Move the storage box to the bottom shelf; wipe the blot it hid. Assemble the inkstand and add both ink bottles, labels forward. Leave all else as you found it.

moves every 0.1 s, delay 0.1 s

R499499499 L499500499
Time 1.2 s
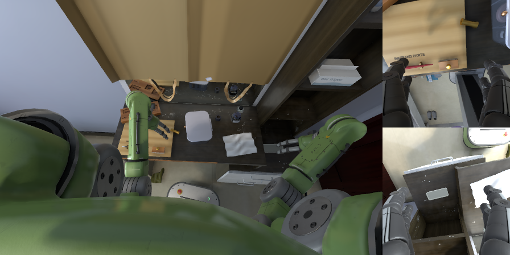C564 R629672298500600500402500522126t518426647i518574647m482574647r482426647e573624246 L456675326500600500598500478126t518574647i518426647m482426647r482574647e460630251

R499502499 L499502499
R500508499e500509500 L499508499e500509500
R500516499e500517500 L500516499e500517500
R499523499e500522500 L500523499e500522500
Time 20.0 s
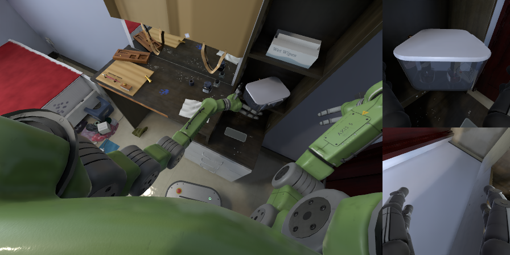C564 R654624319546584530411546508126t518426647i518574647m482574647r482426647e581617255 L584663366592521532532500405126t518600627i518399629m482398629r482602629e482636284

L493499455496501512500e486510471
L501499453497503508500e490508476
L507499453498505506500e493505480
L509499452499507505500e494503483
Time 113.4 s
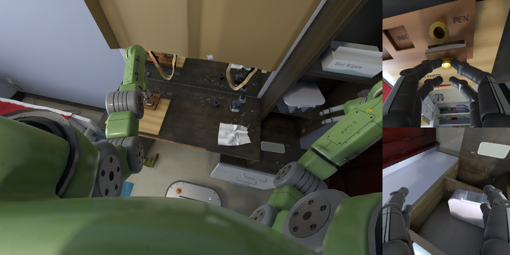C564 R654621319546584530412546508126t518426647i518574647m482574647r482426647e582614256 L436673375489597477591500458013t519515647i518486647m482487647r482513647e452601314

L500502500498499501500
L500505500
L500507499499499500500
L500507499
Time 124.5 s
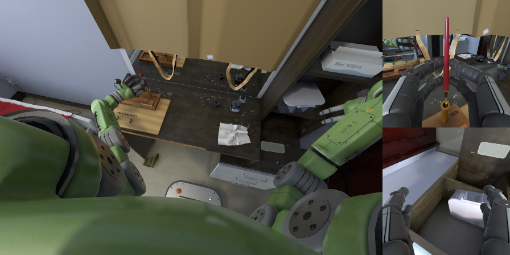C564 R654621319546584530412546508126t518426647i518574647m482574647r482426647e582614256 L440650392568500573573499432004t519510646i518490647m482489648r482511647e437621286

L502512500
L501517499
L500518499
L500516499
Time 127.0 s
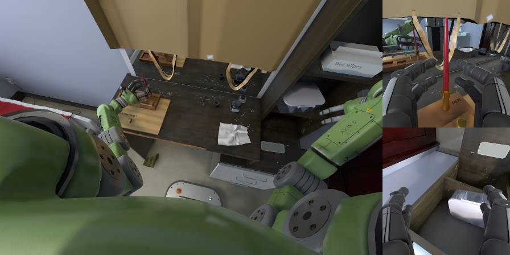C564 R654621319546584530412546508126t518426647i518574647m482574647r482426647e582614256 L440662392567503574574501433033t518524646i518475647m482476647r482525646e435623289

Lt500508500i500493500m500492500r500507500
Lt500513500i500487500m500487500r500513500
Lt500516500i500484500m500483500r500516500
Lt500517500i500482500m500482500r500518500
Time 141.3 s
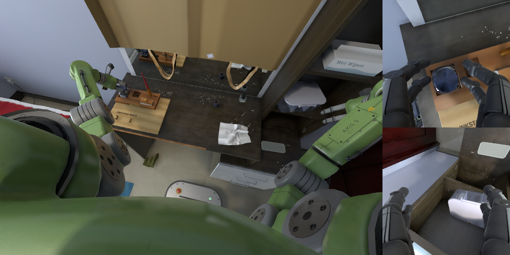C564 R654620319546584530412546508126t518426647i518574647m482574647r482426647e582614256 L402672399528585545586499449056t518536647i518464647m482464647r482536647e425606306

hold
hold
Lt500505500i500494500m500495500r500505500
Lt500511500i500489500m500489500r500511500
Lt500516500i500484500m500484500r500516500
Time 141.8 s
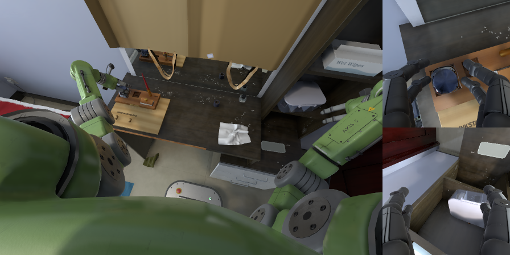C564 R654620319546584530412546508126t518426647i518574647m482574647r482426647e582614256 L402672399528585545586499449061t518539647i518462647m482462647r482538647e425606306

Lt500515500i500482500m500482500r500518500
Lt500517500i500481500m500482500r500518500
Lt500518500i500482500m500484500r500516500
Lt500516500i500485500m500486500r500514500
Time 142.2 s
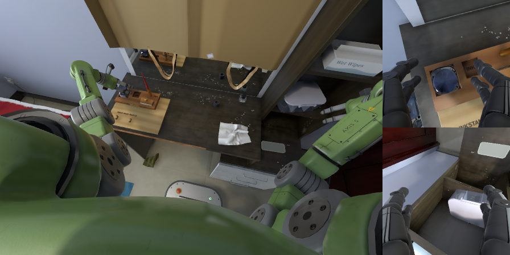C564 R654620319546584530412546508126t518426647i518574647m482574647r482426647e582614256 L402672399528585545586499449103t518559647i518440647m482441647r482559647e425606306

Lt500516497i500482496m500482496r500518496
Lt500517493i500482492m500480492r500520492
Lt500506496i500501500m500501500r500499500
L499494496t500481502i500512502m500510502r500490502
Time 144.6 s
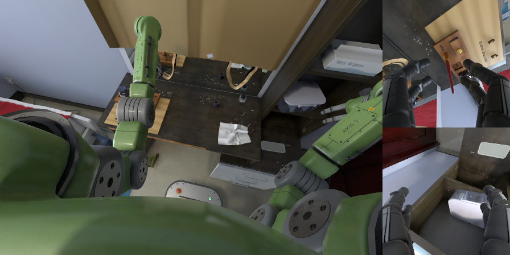C564 R654620319546584530412546508126t518426647i518574647m482574647r482426647e582614256 L454641385477597508426488434057t518537647i518464647m482464647r482536647e462601306

L528495488492531511500
L529496487492531512500
L528496486492531512500
L528496486491531512500
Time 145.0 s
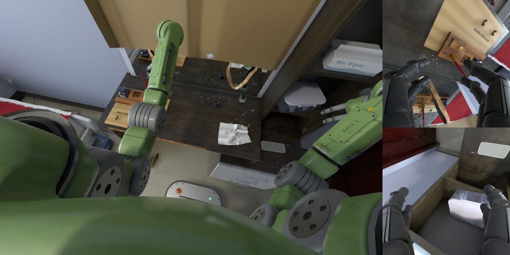C564 R654620319546584530412546508126t518426647i518574647m482574647r482426647e582614256 L467639380465593511408468476058t518537647i518463647m482463647r482537647e470603302

L527497487491531512500
L527498486491531513500
L526498485491531513500
L526498485491530513500e514506486
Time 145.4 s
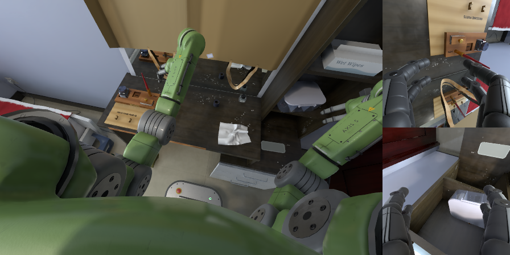C564 R654620319546584530412546508126t518426647i518574647m482574647r482426647e582614256 L478637375454587518416451524058t518537647i518463647m482463647r482537647e478607297

L526498485491530514500
L526498484490530514500
L525499484490530514500
L525499485491530515500
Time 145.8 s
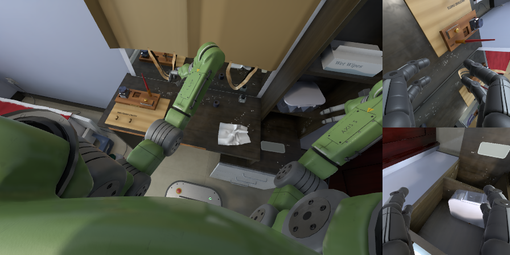C564 R654621319546584530412546508126t518426647i518574647m482574647r482426647e581614256 L490637369447580528447443563058t518537647i518463647m482463647r482537647e483612290

L525500484491530516500
L524500483491529517500
L524500482491528517500
L524501482491528518500
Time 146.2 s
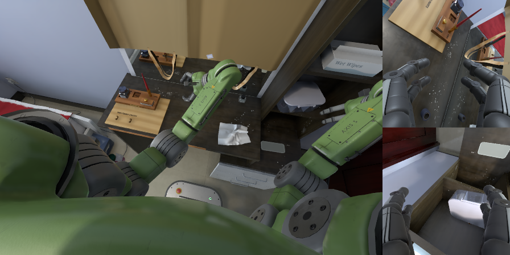C564 R654621319546584530411546508126t518426647i518574647m482574647r482426647e581614256 L501637363444572542494446584058t518537647i518463647m482463647r482537647e487618283

L524500482492528518500
L523501482493529519500
L522501482494529519500
L522501481495529519500
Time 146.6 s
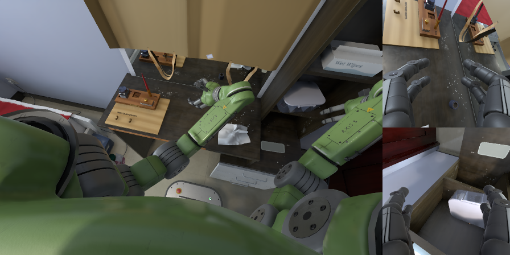C564 R654621319546584530411546508126t518426647i518574647m482574647r482426647e581614256 L511637356447562558543461581058t518537647i518463647m482463647r482537647e488623275

L521502481495529518500
L520502481496529518500
L519502481497530517500
L517502482498530515500
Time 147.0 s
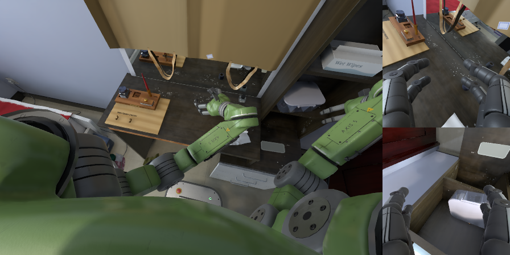C564 R654621319546584530411546508126t518426647i518574647m482574647r482426647e581614256 L523638348463553576585485551058t518537647i518463647m482463647r482537647e482629264

L514502484499528513500
L510501488499521509500
L506501492499514506500
L502500496500507503500
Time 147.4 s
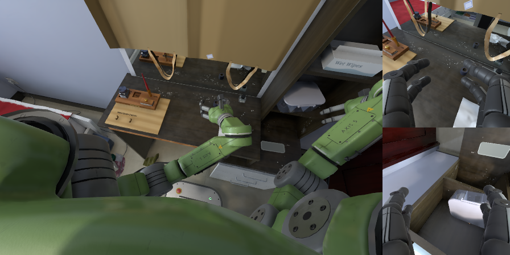C564 R654621319546584530412546508126t518426647i518574647m482574647r482426647e582614257 L528638343480550584597498524058t518537647i518463647m482463647r482537647e475631259

L500500498
hold
hold
hold
hold
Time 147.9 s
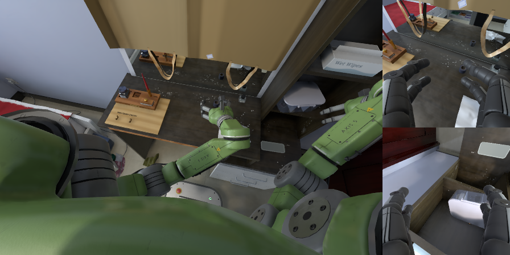C564 R654621319546584530411546508126t518426647i518574647m482574647r482426647e582614256 L529638342483550585598500520058t518537647i518463647m482463647r482537647e473631258

L498500500
L497500500
hold
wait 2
B500498500
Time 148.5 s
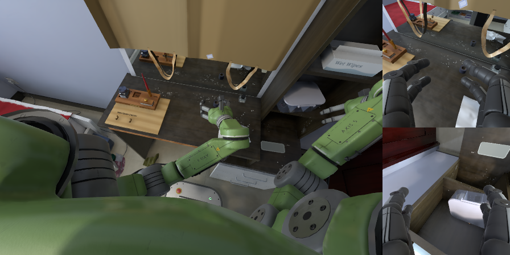C564 R654621319546584530411546508126t518426647i518574647m482574647r482426647e582614256 L528638343483550585598500520058t518537647i518463647m482463647r482537647e473631258

B500491500
B500480500
B500468499
B501457499
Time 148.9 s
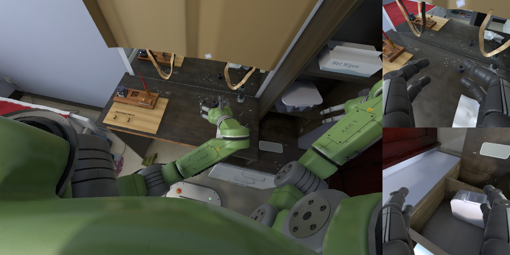C564 R655620319547583530412546508126t518426647i518574647m482574647r482426647e582614256 L529638342483550585598499520058t518537647i518463647m482463647r482537647e474631258

B501450499
B501446499
B501445499
L497499499 B501447499
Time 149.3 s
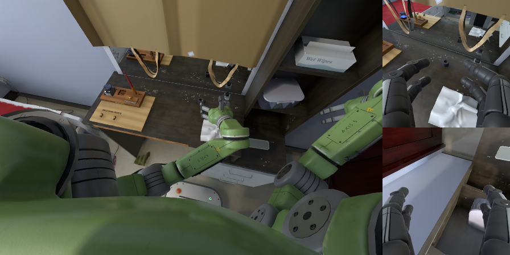C564 R654621319546584530411546508126t518426647i518574647m482574647r482426647e581614257 L528639343483550585598500520058t518537647i518463647m482463647r482537647e472631258

B500452499
B500459499
B501469500
B501480500
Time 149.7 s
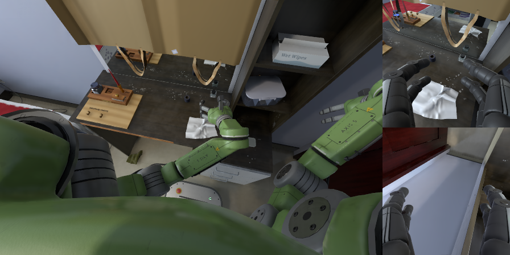C564 R653621319546584530411546508126t518426647i518574647m482574647r482426647e578614257 L527638343482550585598500520058t518537647i518463647m482463647r482537647e469631258

hold
hold
hold
hold
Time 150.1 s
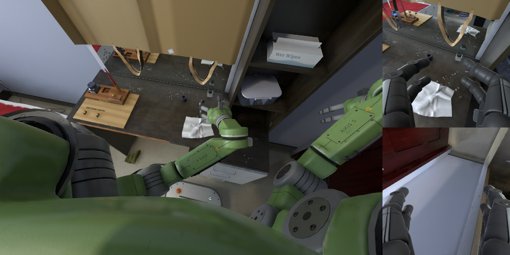C564 R653621319546584530412546508126t518426647i518574647m482574647r482426647e581614256 L527638343483550585598500520058t518537647i518463647m482463647r482537647e472631258

hold
hold
hold
hold
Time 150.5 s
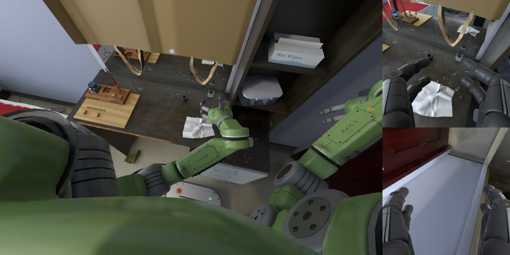C564 R654621319546584530411546508126t518426647i518574647m482574647r482426647e581614257 L528638342483550585598500520058t518537647i518463647m482463647r482537647e472631258

hold
hold
L500502504t500497500i500503500m500503500r500497500
L502506509t500495500i500505500m500505500r500495500e504497503
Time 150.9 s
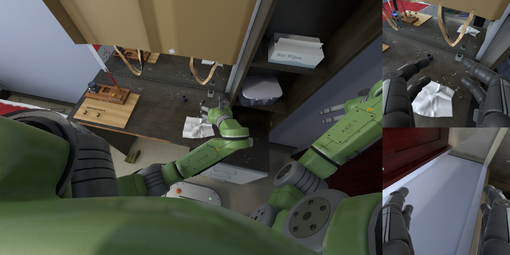C564 R654620319546584530412546508126t518426647i518574647m482574647r482426647e582614256 L528639343483550585598500520058t518537647i518463647m482463647r482537647e473631258

L504513519t500495500m500505500r500495500
L505519528t500495500i500505500m500505500r500495500
L506525537t500495500i500505500m500505500r500495500
L507528543t500495499i500507499m500507499r500493499
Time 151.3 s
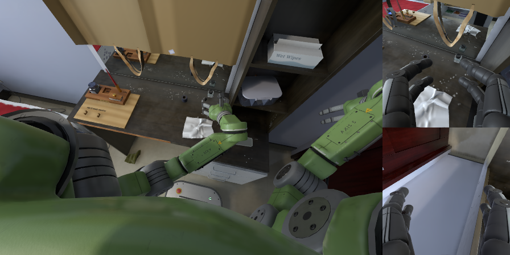C564 R654622319546584530411546508126t518426647i518574647m482574647r482426647e581615256 L530646353482550585598500520047t518531647i518469647m482468647r482532647e475630261

L508530545t500485496i500522494m500522494r500478494
R499499499 L509530545t500496499i500505499m500505499r500495499
L509530545t500503501i500496501m500496501r500504501
L509530545
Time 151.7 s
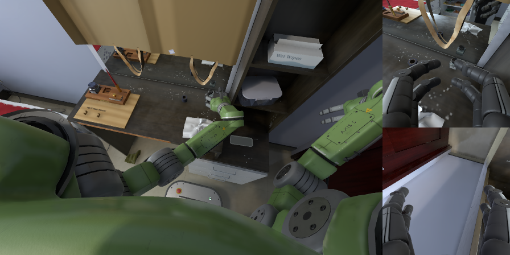C564 R654621319546584530412546508126t518426647i518574647m482574647r482426647e581615256 L535661374482550585598501521029t518524645i518479645m482479645r482521645e486623273

L508527540
L506522533
L504515523
L502508513
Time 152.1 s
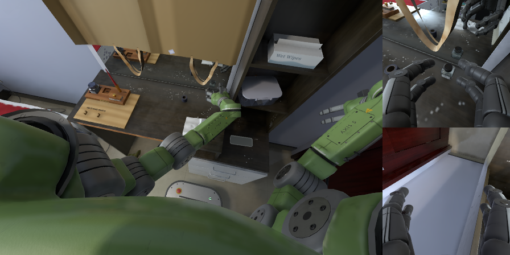C564 R654621319546584530412546508126t518426647i518574647m482574647r482426647e581615256 L537670388482550585598501521039t518528647i518473646m482472646r482528646e493621282

L500503505
hold
hold
hold
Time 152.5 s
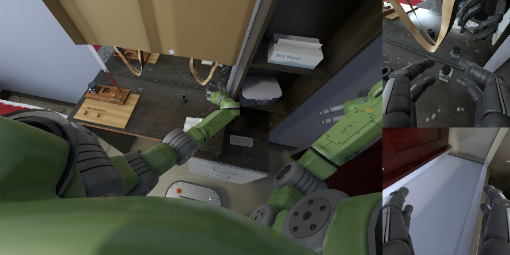C564 R654621319546584530412546508126t518426647i518574647m482574647r482426647e581615256 L538671390482550585598500520040t518528647i518472646m482472646r482528646e495620285

hold
hold
L500499500
hold
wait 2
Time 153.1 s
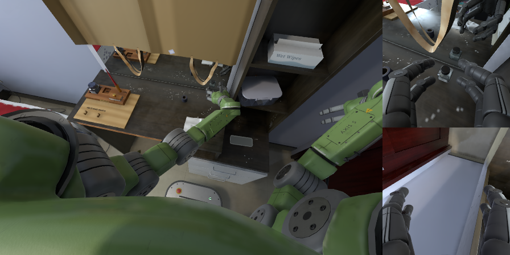C564 R654621319546584530411546508126t518426647i518574647m482574647r482426647e581615256 L538671391483550585598500520040t518528647i518472646m482472646r482528646e495620286

L498503502
L497506507
Re501501501 L495511513499500500500e507492514
L495514517
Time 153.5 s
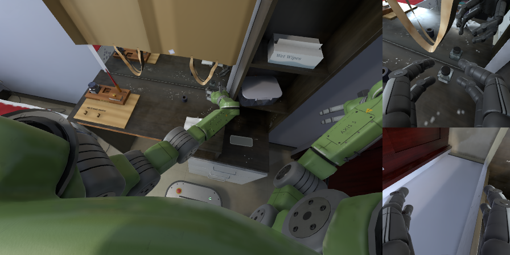C564 R654621319546584530411546508126t518426647i518574647m482574647r482426647e581615256 L538673393483550585598500520040t518528647i518472646m482472646r482528646e496620287

L494516518
L495515517
L496511513
L497507509500500499500
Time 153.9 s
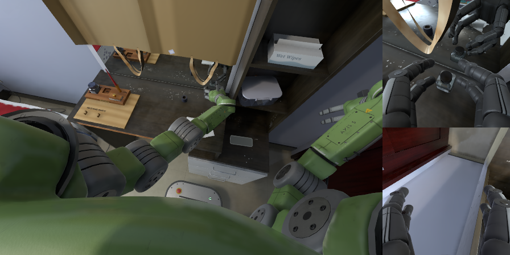C564 R654622319546584530411546508126t518426647i518574647m482574647r482426647e581615256 L536680401482550585598500520040t518528647i518472646m482472646r482528646e499617294

hold
hold
hold
L498499499
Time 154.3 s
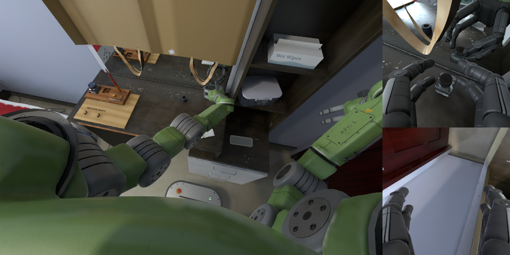C564 R654621319546584530411546508126t518426647i518574647m482574647r482426647e581615256 L536682402483550585598500520040t518528647i518472646m482472646r482528646e500615298

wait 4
L498499499
hold
hold
hold
Lt500485500i500510501m500511500r500489500
hold
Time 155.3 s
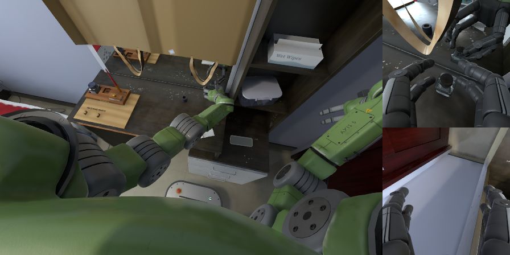C564 R654621319546584530411546508126t518426647i518574647m482574647r482426647e581615256 L535682402483551585598500520039t518528647i518473646m482472646r482528646e500616297

Li500511501m500510500r500490500
Li500509500m500507500r500491500
Li500506499m500509499r500488499
Lm500512498r500486497
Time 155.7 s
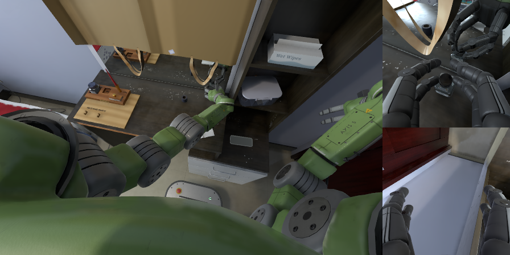C564 R654621319546584530411546508126t518426647i518574647m482574647r482426647e581615256 L535682403483550585598500520013t518513647i518485647m482480648r482520648e500616298

Lm500515496r500483495
Lm500517495r500483494
Lm500518493
Lr500484494
hold
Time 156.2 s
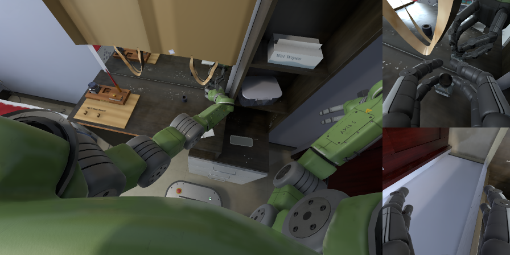C564 R654621319546584530411546508126t518426647i518574647m482574647r482426647e581615256 L535682403483550585598499520010t518513647i518487647m482481648r482519649e500616298

Lr500485494
L498500499
L498494499
L496487498499498499500r500484494
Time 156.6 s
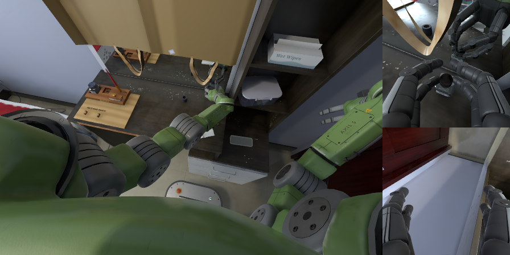C564 R654622319546584530411546508126t518426647i518574647m482574647r482426647e581615256 L535681403483550585598500520010t518513647i518487647m482482648r482520648e500616298

L486479492498492495500m500516493r500484494
L473477483496485491500r500483494
L460481476494478486500m500515494
L453485475493474482500r500482493
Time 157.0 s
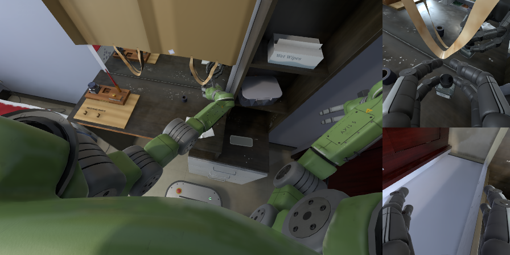C564 R654622319546584530411546508126t518426647i518574647m482574647r482426647e581615256 L527674397476556579593492535010t518513647i518487647m482483647r482519648e495616293

L452488478493472480500
L452488482494471479500m500515494
L453488484496471478500
L454488486497471478500
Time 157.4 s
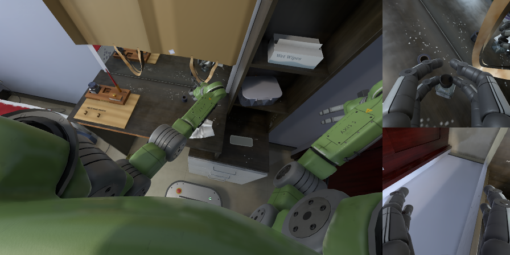C564 R654622319546584530411546508126t518426647i518574647m482574647r482426647e581615256 L505669387467573559562469572010t518513647i518487647m482483647r482519648e483615286

L455488487497471479500
L456488489497471480500
L456489491498470480500
L456489492498469480500
